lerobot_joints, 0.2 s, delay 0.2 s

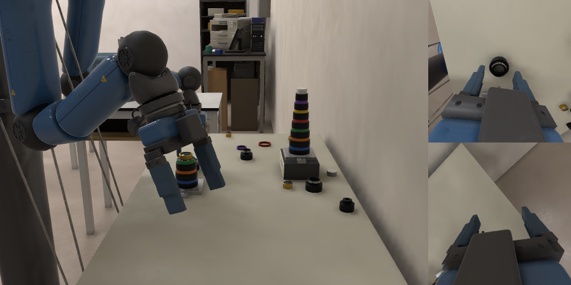R joints 30 -8 132 0 -100 0, 395 -398 207, 36 -21 -91, -50 -87 0, 94. L joints 8 -20 118 0 -98 82, 307 246 55, 0 0 -100, 100 -1 0, 64. Torso joints 760. Base. Camera 468 -1015 480, -7 95 -30, 100 7 -1
{"right_j1.pos": 30.1, "right_j2.pos": -7.8, "right_j3.pos": 132.3, "right_j4.pos": 0.0, "right_j5.pos": -99.6, "right_j6.pos": -0.2, "right_grip.pos": 100, "left_j1.pos": 7.5, "left_j2.pos": -20.3, "left_j3.pos": 118.2, "left_j4.pos": 0.0, "left_j5.pos": -97.8, "left_j6.pos": 81.6, "left_grip.pos": 68, "t1.pos": 760.3, "forward.pos": 0.0, "left.pos": 0.0, "turn_left.pos": 0.0}

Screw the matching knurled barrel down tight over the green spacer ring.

{"right_j1.pos": 30.1, "right_j2.pos": -7.8, "right_j3.pos": 132.3, "right_j4.pos": 0.1, "right_j5.pos": -99.6, "right_j6.pos": -0.2, "right_grip.pos": 100, "left_j1.pos": 7.4, "left_j2.pos": -20.5, "left_j3.pos": 116.8, "left_j4.pos": -0.1, "left_j5.pos": -96.1, "left_j6.pos": 81.7, "left_grip.pos": 68, "t1.pos": 760.3, "forward.pos": 0.1, "left.pos": -0.1, "turn_left.pos": 0.0}
